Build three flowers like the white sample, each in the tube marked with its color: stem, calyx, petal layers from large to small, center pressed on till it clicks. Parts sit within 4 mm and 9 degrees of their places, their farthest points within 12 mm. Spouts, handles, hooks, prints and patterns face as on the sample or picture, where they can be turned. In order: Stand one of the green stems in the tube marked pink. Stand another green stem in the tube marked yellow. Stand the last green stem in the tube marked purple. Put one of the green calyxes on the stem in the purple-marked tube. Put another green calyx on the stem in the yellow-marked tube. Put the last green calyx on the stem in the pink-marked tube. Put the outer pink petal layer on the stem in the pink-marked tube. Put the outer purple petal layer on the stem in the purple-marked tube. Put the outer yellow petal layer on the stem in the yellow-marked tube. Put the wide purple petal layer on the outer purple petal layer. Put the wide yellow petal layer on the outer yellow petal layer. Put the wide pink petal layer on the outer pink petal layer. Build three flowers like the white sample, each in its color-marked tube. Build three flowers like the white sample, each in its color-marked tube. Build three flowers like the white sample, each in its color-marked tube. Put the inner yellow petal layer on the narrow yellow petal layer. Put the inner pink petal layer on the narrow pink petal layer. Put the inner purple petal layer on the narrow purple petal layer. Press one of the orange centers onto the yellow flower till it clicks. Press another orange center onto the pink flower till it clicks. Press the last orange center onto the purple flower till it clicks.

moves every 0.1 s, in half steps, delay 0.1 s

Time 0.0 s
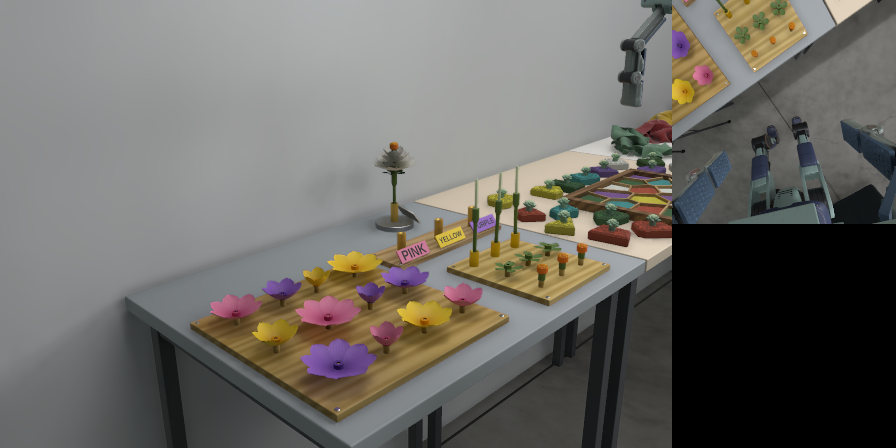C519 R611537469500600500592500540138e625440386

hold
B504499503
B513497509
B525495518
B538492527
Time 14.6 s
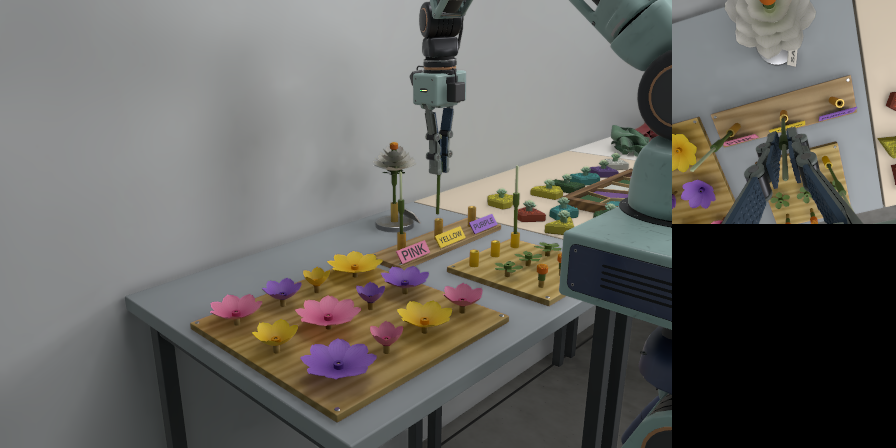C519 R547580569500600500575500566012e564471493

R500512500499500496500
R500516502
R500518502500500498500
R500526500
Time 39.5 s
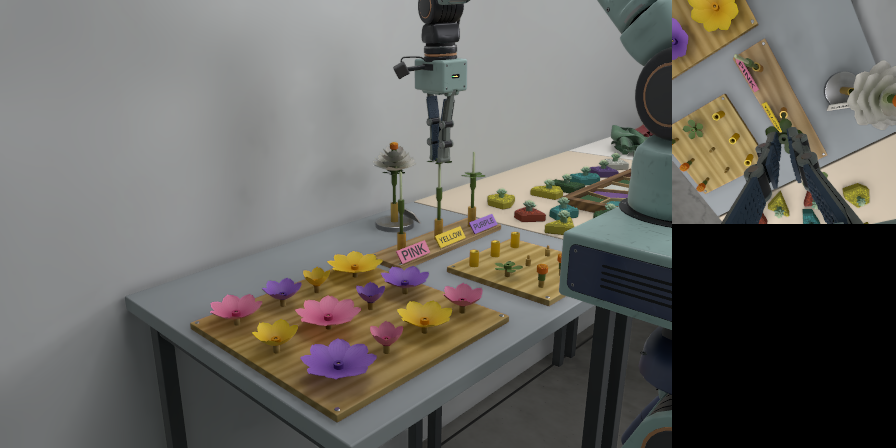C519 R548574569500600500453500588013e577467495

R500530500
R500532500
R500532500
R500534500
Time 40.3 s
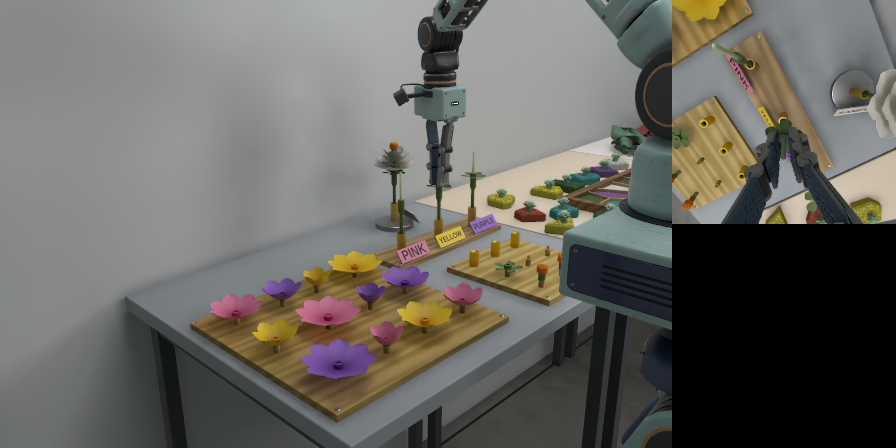C519 R548587570500600500453500588013e576472500

hold
hold
R500504498500500500510
hold
hold
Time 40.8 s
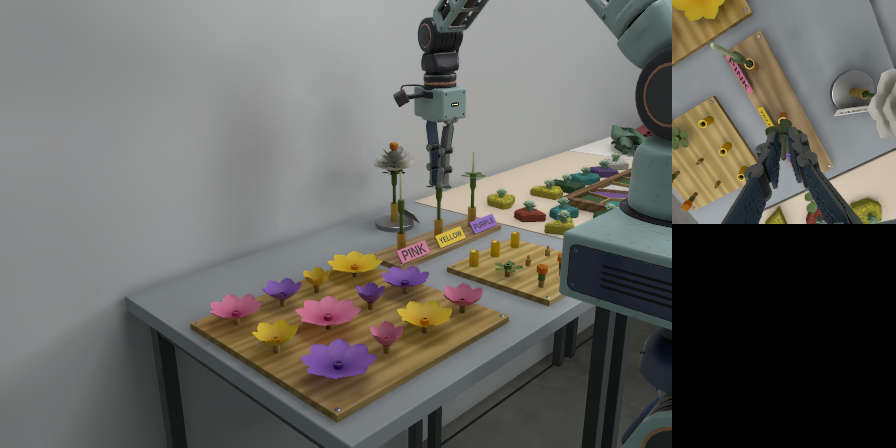C519 R548587569500600500453500588014e576471499

hold
hold
hold
R500500500
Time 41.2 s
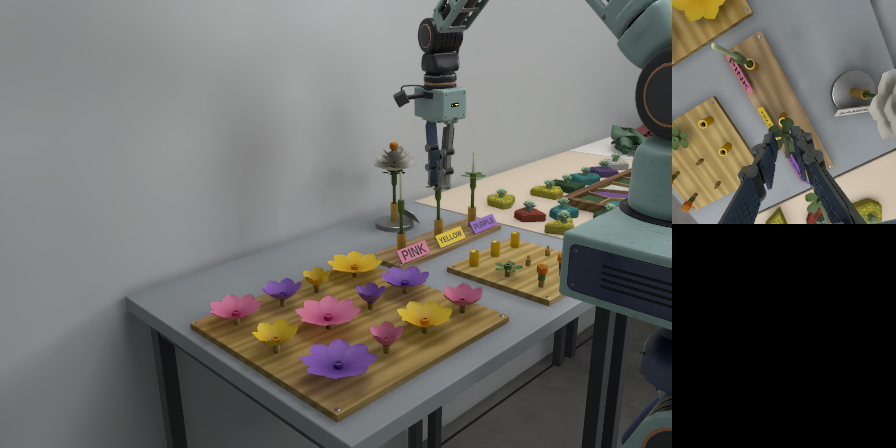C519 R548587569500600500453500588023e576471499

R500494500
R500480502
R500462502
R500444500500498500500
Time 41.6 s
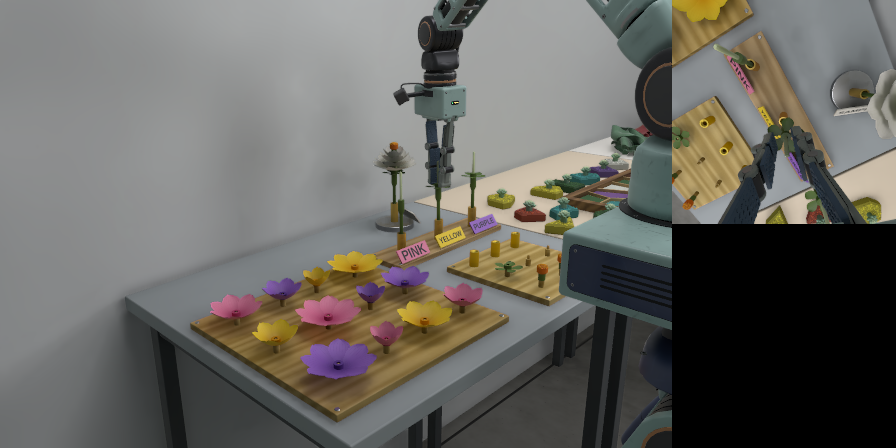C519 R548585570500600500453500588023e576471499

R500422498500496500500
R506416487498490500500
R512424472498482500500
R518464455500478500500
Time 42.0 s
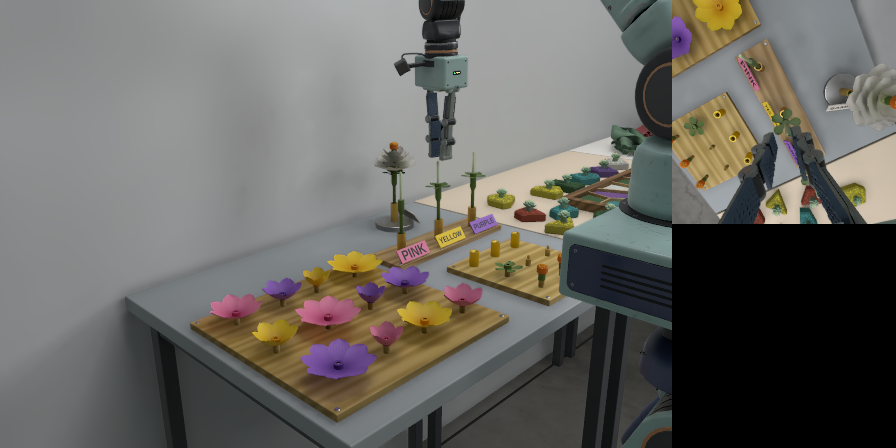C519 R548570568500600500449500586023e579464494

R525522444500476500500
R528564440498476500500
R527578444498476500500e503492492
R525576444500476498500
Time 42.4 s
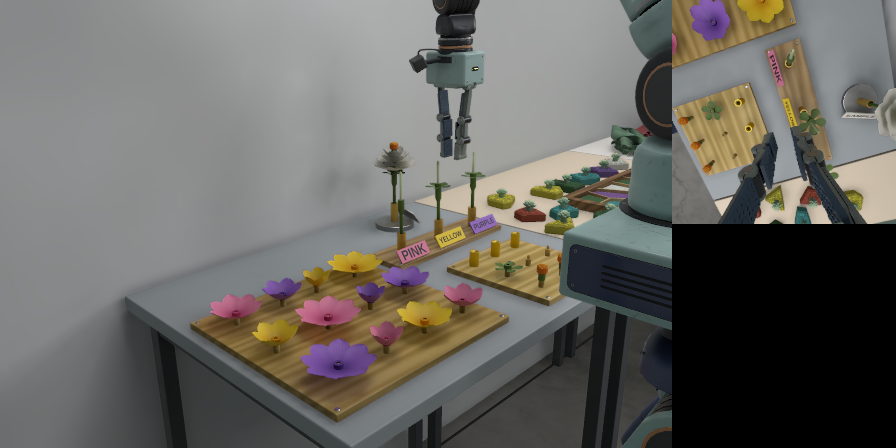C519 R554574556500600500433500574023e583457486

R525576444500476498500
R527574444498478500500
R528574438498478500500
R530568435500476500500
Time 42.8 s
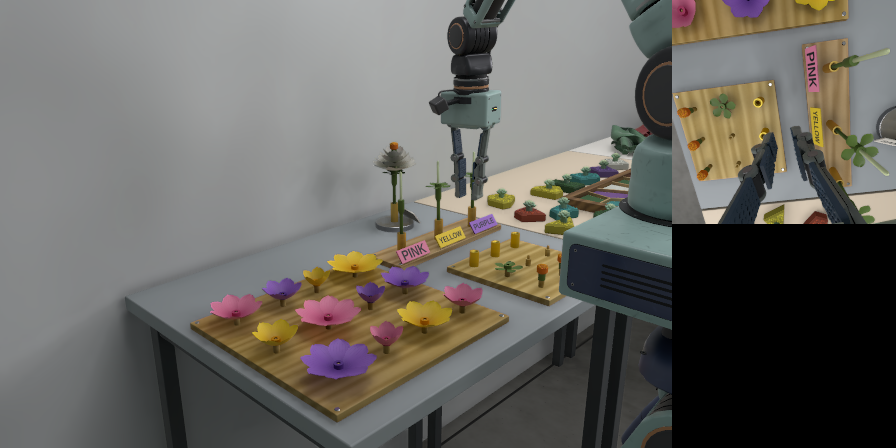C519 R559589545500600500422500563023e584457487

R529562431500476500500
R532552427500478500500
R536542422500480500500
R529524433500486500500
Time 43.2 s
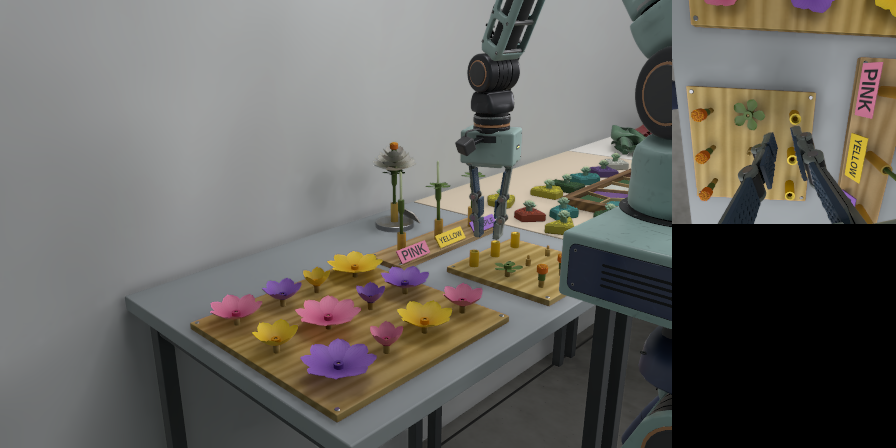C519 R566603530500600500412500548023e586458488

R522512451
R512504472498498500500
R505502489
hold
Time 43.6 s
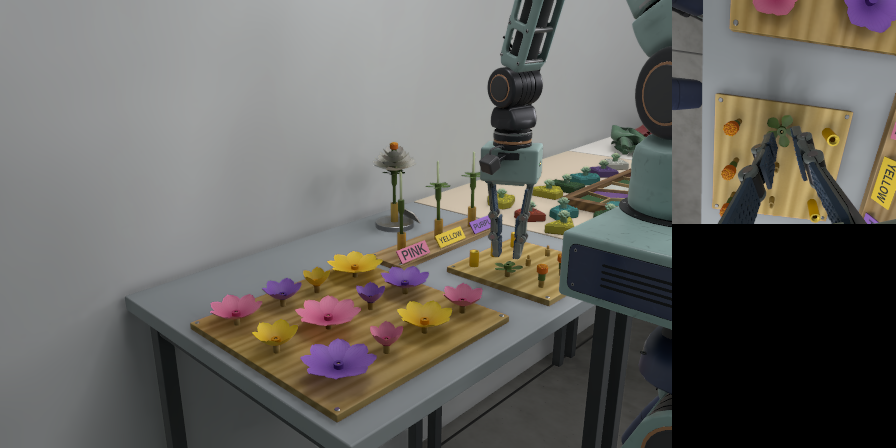C519 R571607519500600500409500542023e587456486

R500500500
hold
R500502500
R498508500
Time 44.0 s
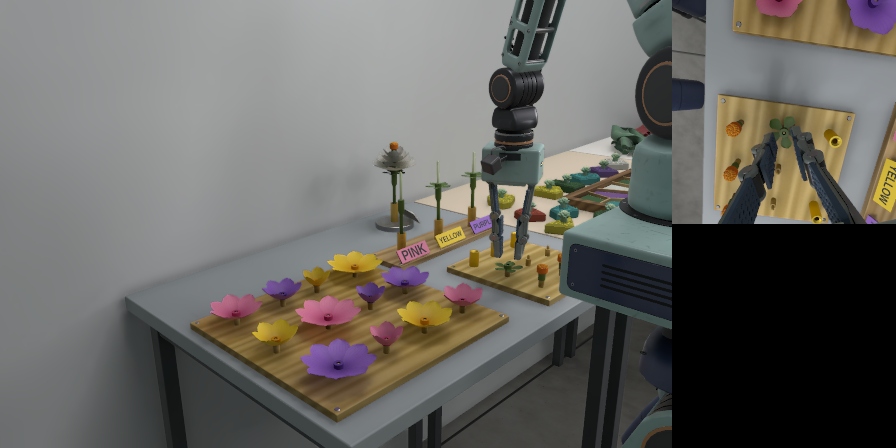C519 R571607518500600500409500542023e587456486

R500516500
R500522498
R500520498
R500514500
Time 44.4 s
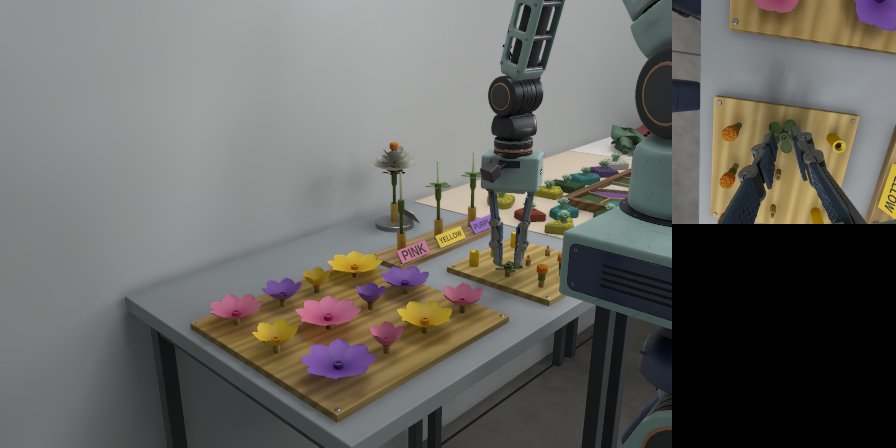C519 R571611518500600500409500542023e586459490

R500508500
hold
hold
hold
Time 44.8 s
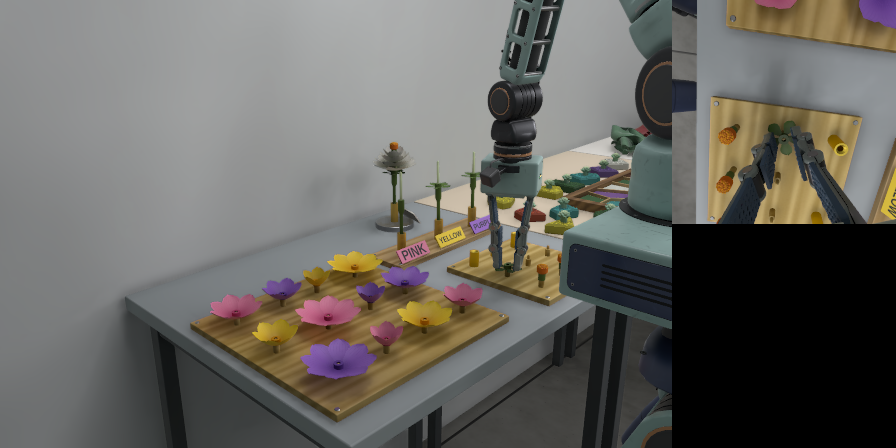C519 R571612518500600500409500542023e585460490

hold
R500500500500500500490
R500500500500500500490
R500500500500500500490
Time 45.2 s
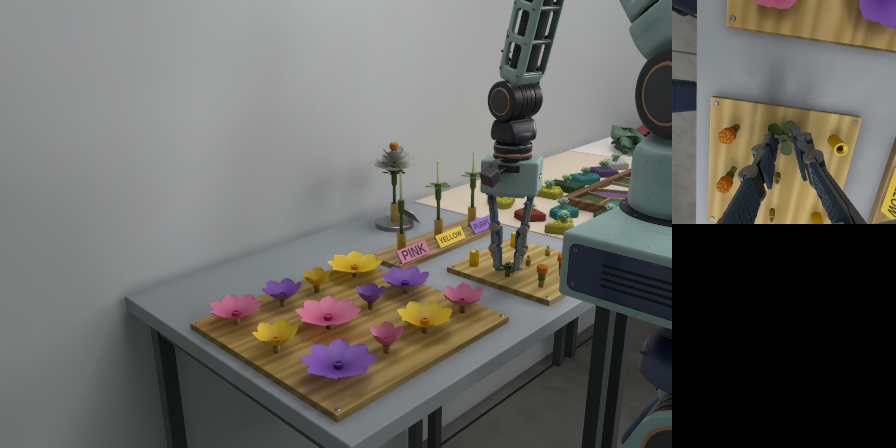C519 R571612518500600500409500542015e585460490

R500500500500500500494
R500500500500500500495
hold
R500500500500500500495
hold
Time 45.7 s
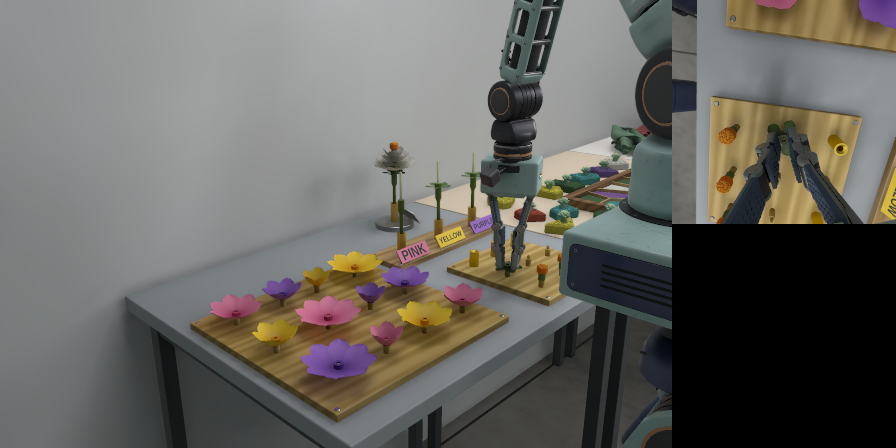C519 R571612518500600500409500542013e585460490

hold
hold
R500498500
R500494500
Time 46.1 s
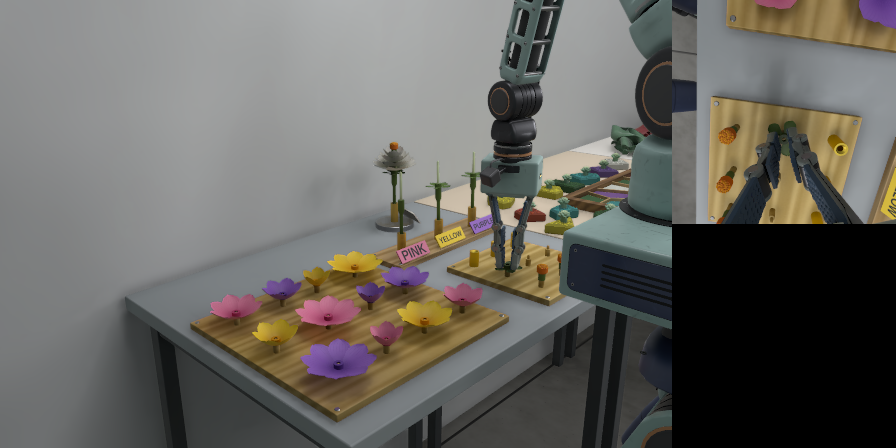C519 R571612518500600500409500542013e585460490

R500482500
R500466500
R491450505500502500500
R474436518500504500500
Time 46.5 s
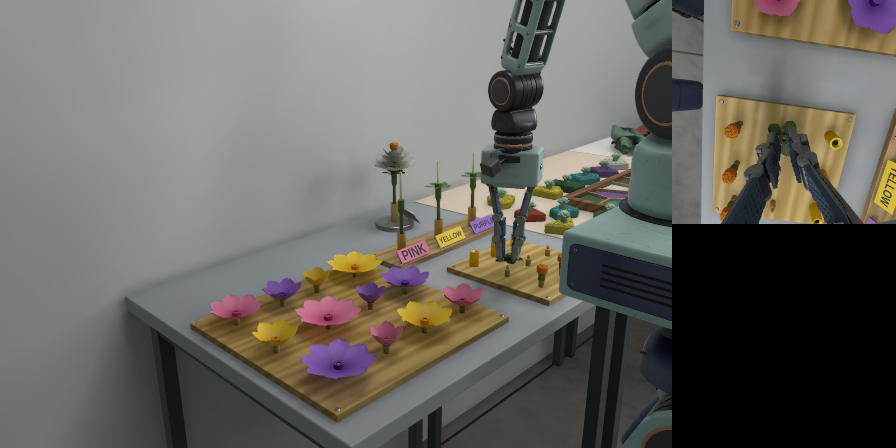C519 R571606518500600500409500542013e587457487

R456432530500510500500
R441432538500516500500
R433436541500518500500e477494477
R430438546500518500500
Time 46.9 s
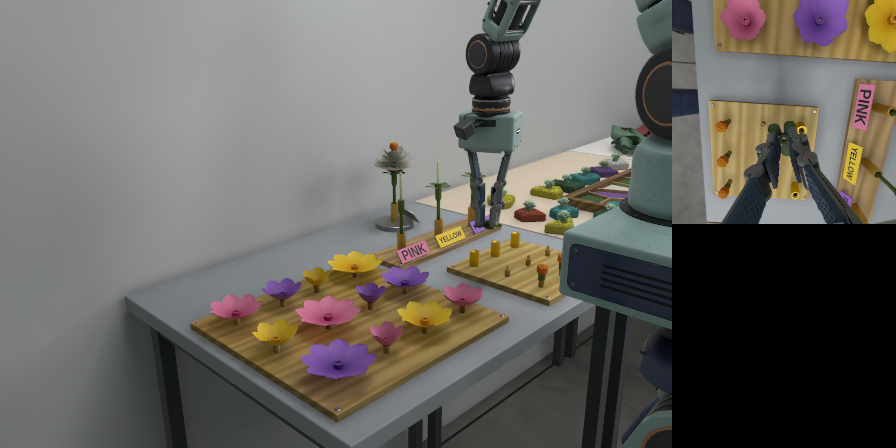C519 R560591525500600500414500550013e587452479

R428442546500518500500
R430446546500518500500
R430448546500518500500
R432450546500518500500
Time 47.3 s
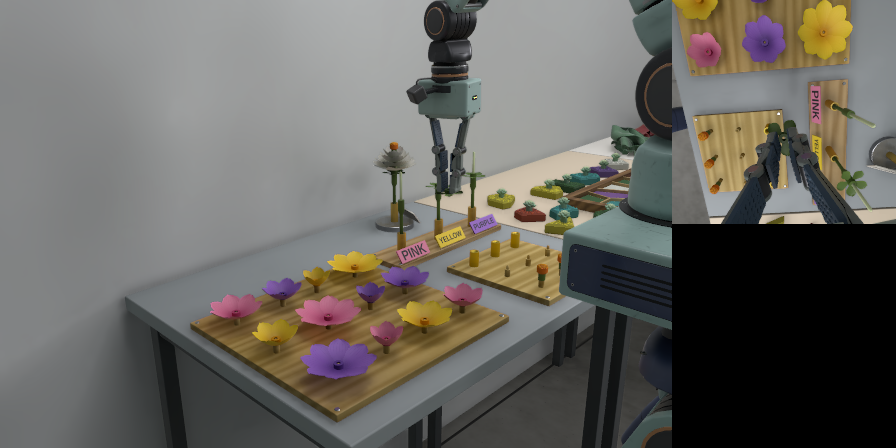C519 R544578535501600500421501562013e582452477

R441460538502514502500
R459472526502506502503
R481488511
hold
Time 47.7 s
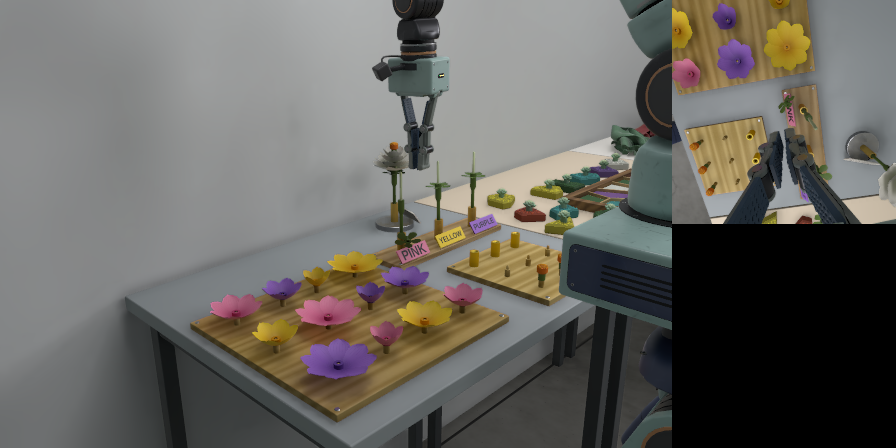C519 R533570542500600500427500568008e577455480

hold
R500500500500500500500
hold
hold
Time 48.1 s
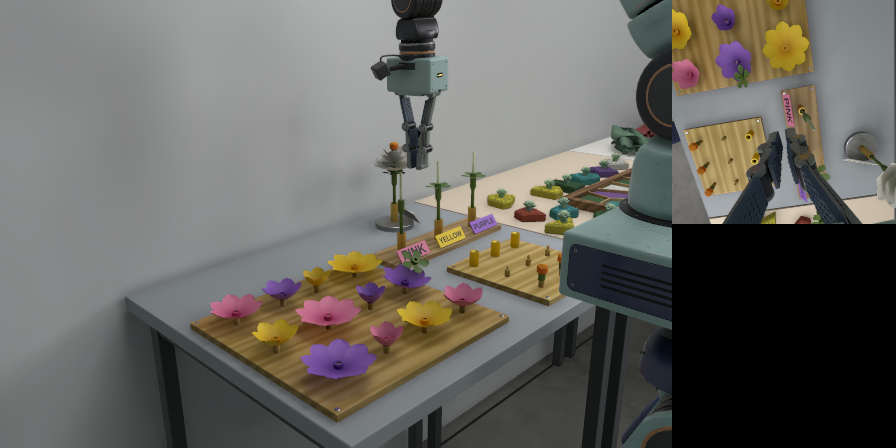C519 R533570542500600500427500568009e576455480

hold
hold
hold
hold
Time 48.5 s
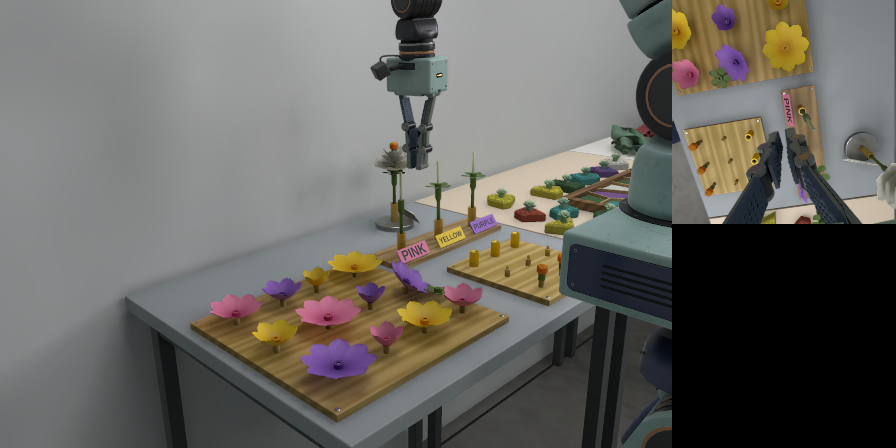C519 R533570542500600500427500568009e576455480

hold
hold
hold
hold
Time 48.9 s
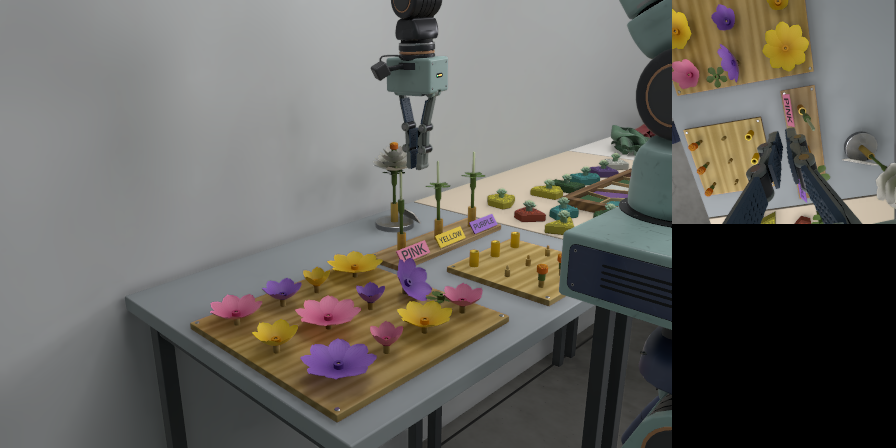C519 R533570542500600500427500568009e577455480

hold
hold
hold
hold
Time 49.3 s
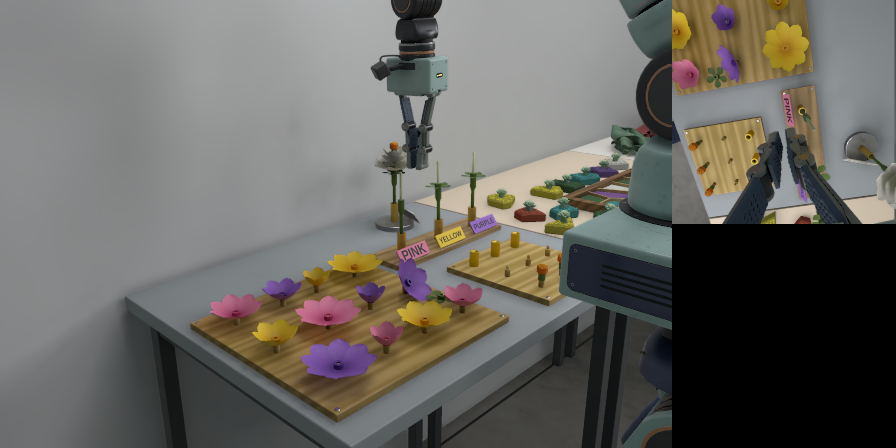C519 R533570542500600500427500568009e577455480

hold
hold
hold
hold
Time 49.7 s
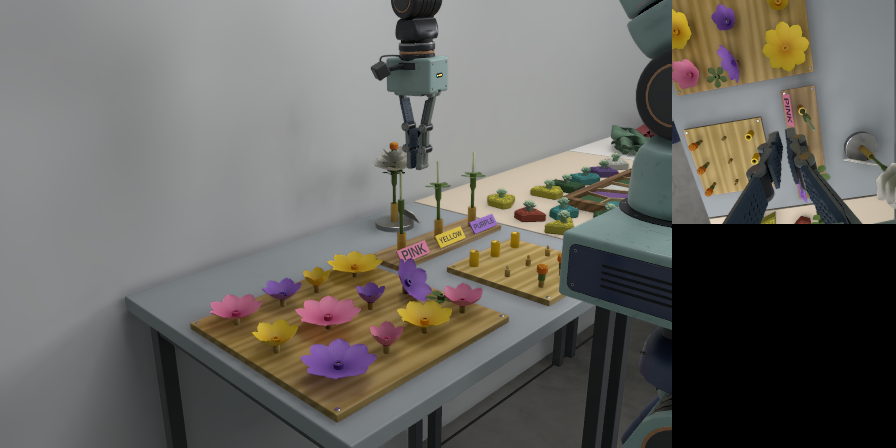C519 R533570542500600500427500568009e577455480

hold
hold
R502504484500504500514
R503510465500512500500
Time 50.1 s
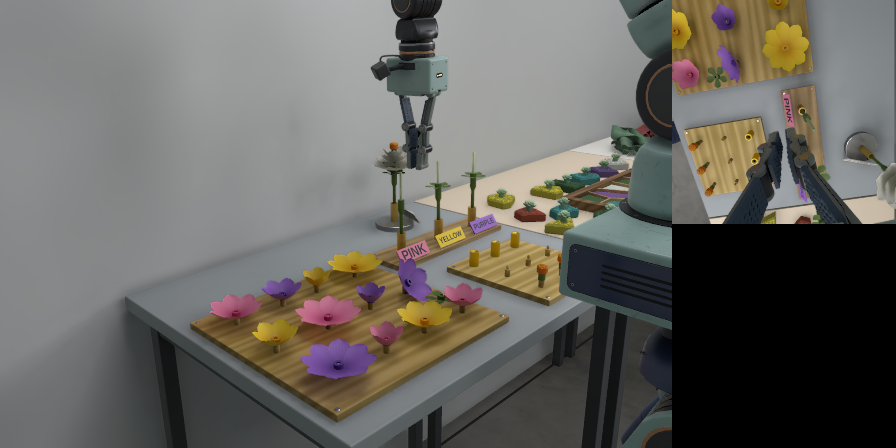C519 R533571540500600500427500569011e577455479

R504512457500522500500
R504516457500532500500
R504516457500536500500
R504516455500536500500
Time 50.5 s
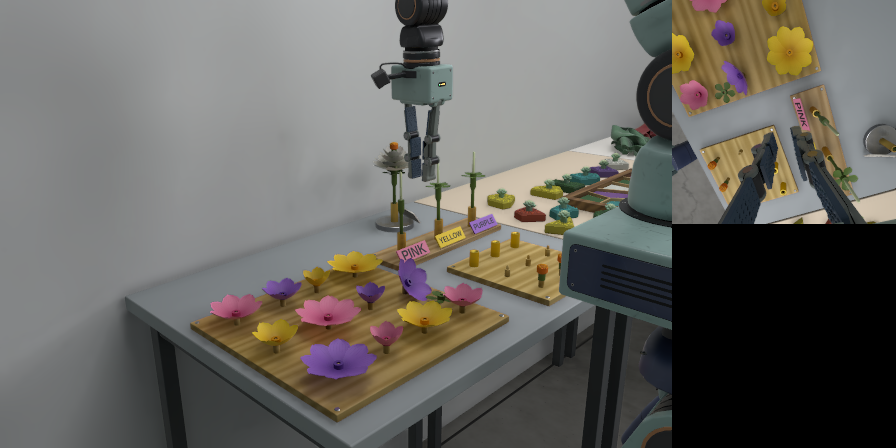C519 R534574531500600500444500583023e577452474

R505518459500536500500
R503520459500536500500
R505520459500536500500
R505520459500536500500
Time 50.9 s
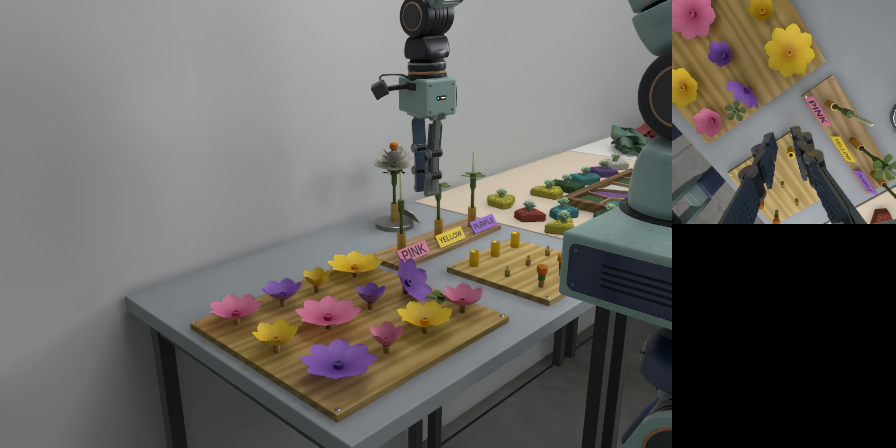C519 R535578522500600500469500595023e576450469

R505520459500536500500
R505522461500536500500
R503524463500536500500
R503526463500536500500
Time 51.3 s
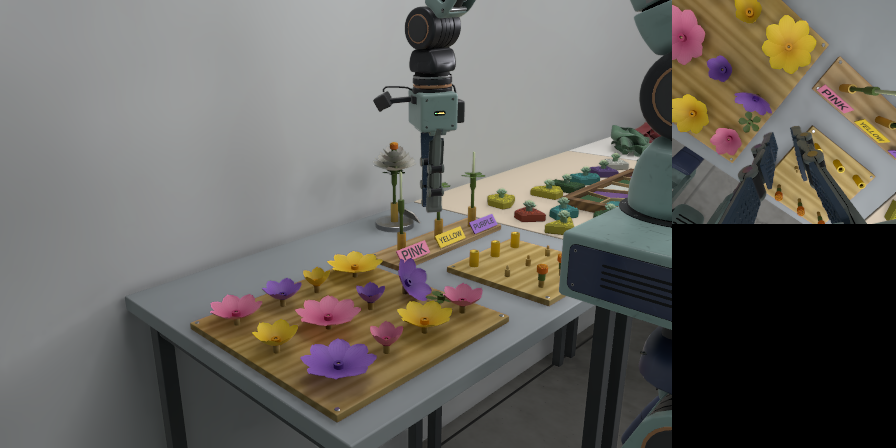C519 R536582514500600500493500600023e575450467

R503526463500536500500
R503526465500536500500
R503530465500536500500
R504532467498534500500
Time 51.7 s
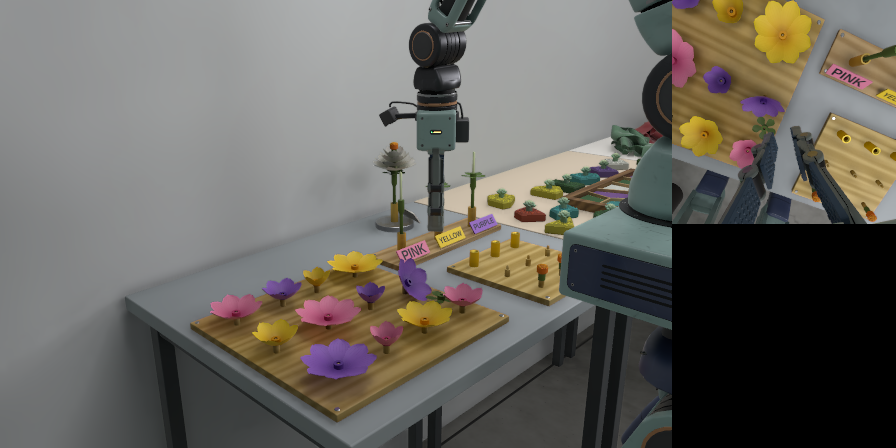C519 R537589505500600501524499597023e571450464

R504532469498534500500
R502534473500536500500
R503536475502536500500
R503540477500536500500
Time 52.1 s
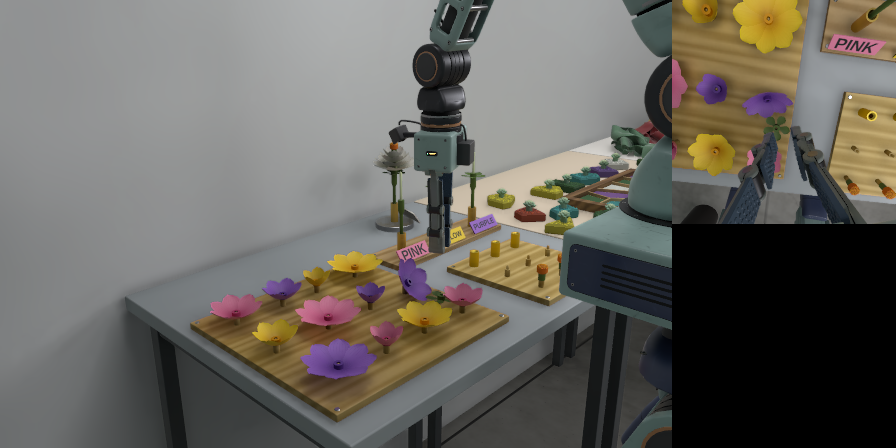C519 R537597499500600500550500587023e566452464

R502542482500536500500
R500544486500534500500
R501544490500522500500
R501538494500510500500
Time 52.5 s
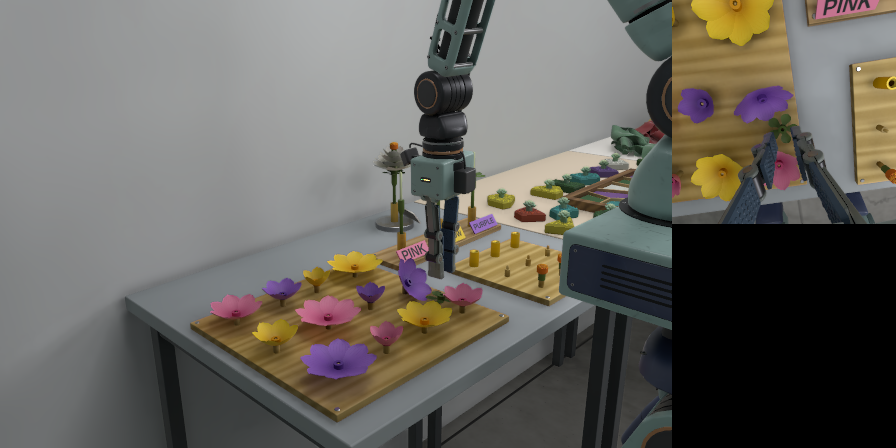C519 R538607496500600500569500573023e559457467

R501522496
hold
R500500500
hold
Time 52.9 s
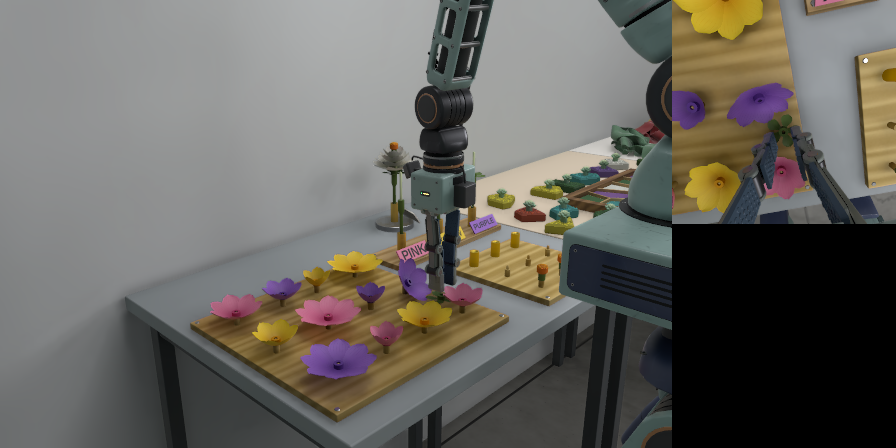C519 R538610495500600500570500572023e558459468

hold
R498506502
R498512502
R498518500
R498522500
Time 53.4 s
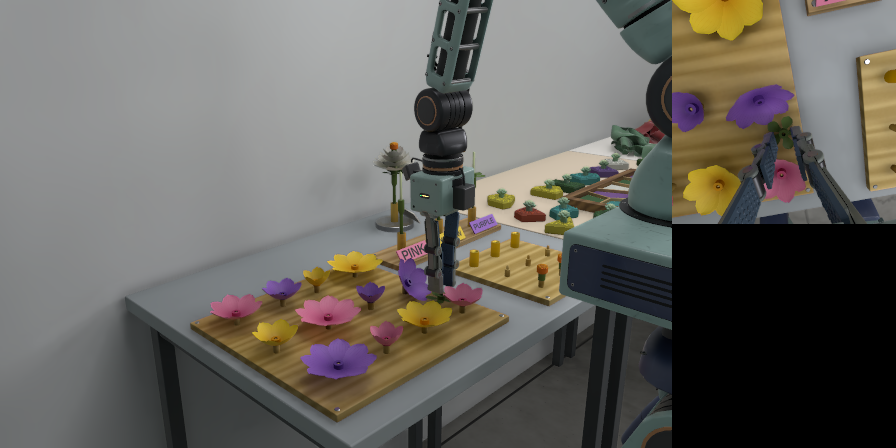C519 R537612495500600500570500572023e556460470

R500518500
R500510500
R500504500
R500502500
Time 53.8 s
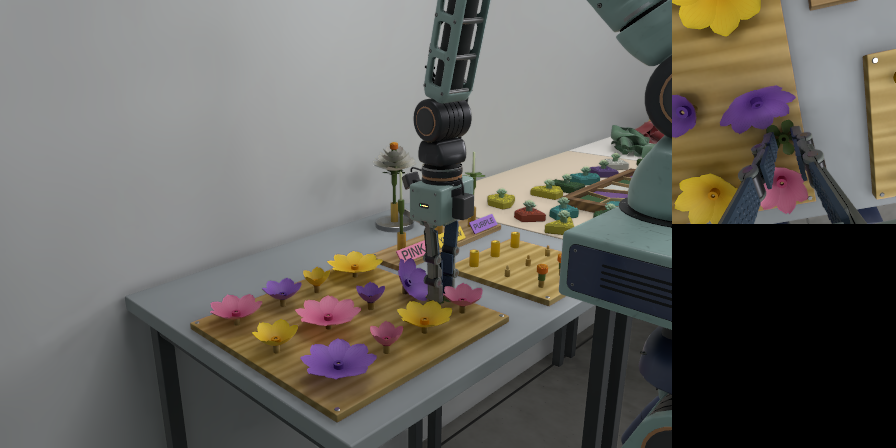C519 R537615495500600500570500572023e555462472

hold
hold
hold
hold
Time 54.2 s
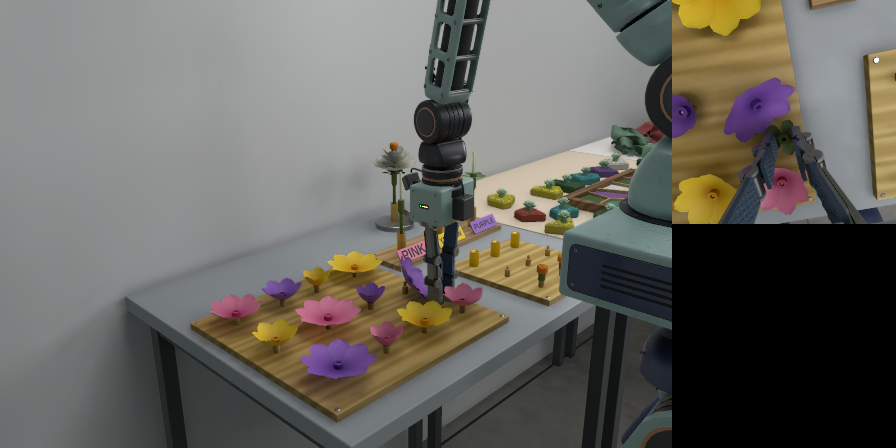C519 R537615495500600500570500572023e555462472

R500500500500502500487
hold
hold
hold
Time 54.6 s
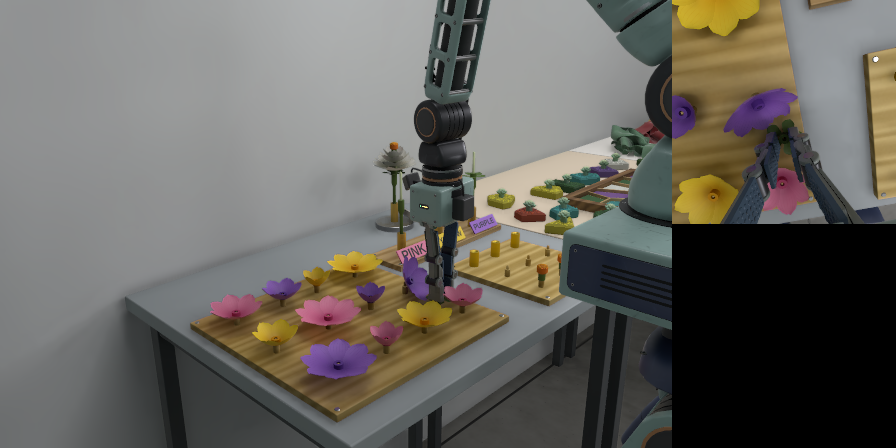C519 R537615495500600500570500571013e555462472

R500500500500500500494
hold
hold
R500498500
R500494500
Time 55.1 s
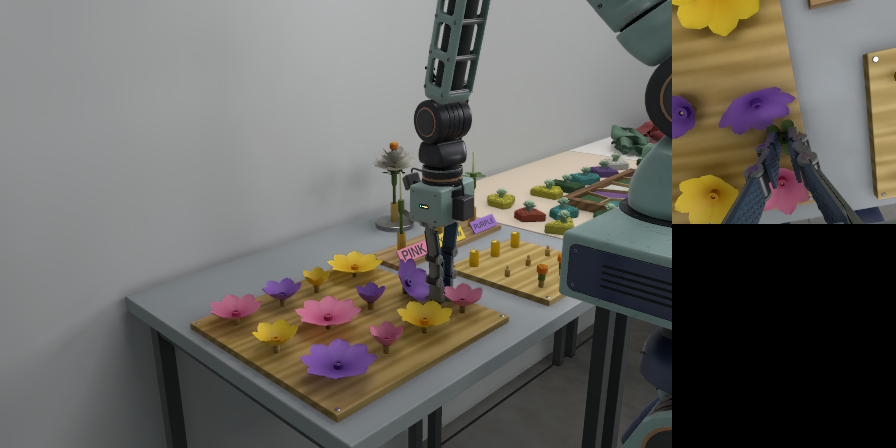C519 R537615495500600500570500571013e555462472

R503490504
R509486509
R512476513
R514464514
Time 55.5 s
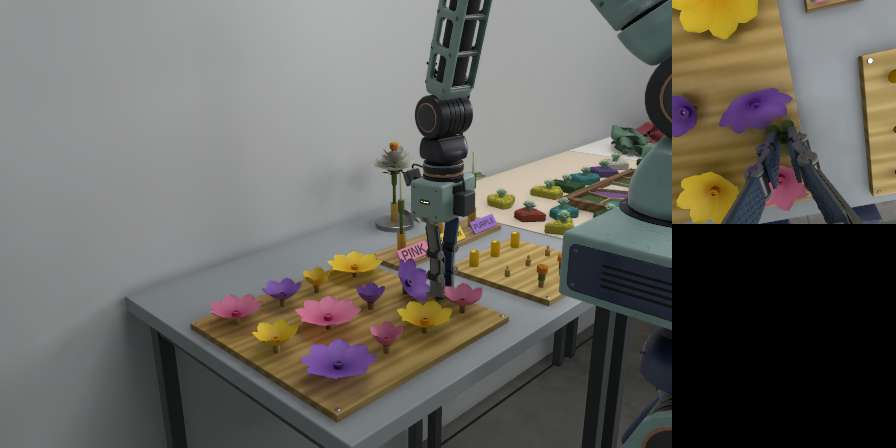C519 R538613496500600500570500571013e556461471

R512466511
hold
hold
hold
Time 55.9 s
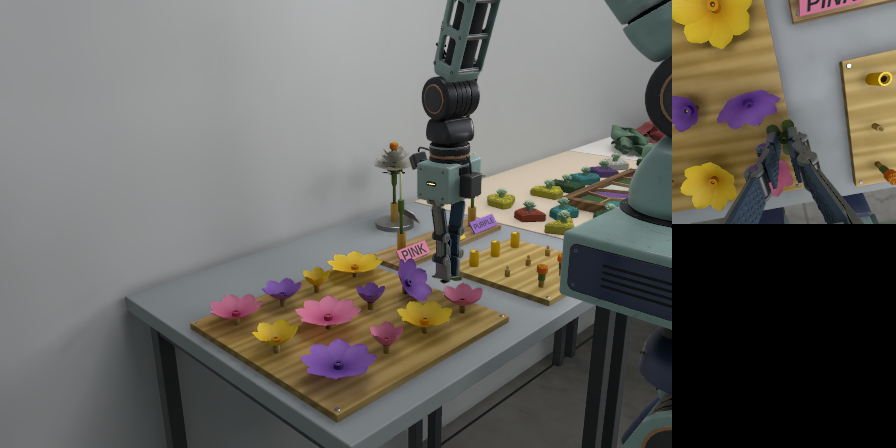C519 R540607498500600500570500571013e561457469

R498496500500498500500
R499482504500494500500
R497466510500488500500
R494458517500476500500
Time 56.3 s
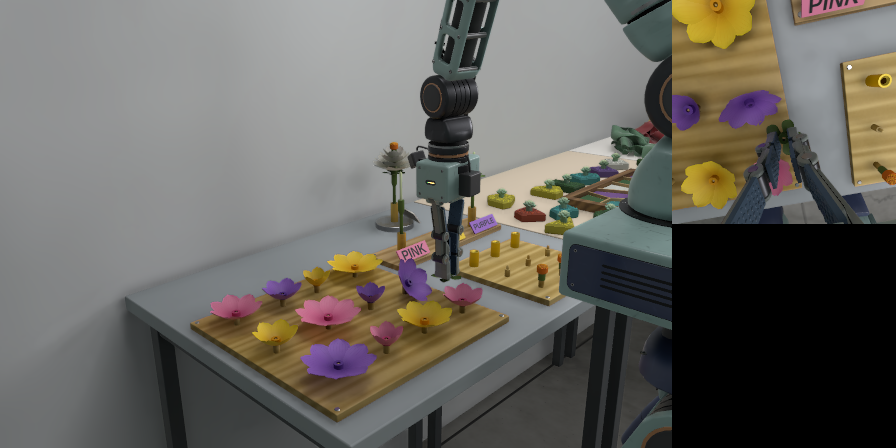C519 R540606499500600500569500573013e562456468

R493458525500466500500
R492462529500464500500
R490464532500464500500
R488466534500462500500
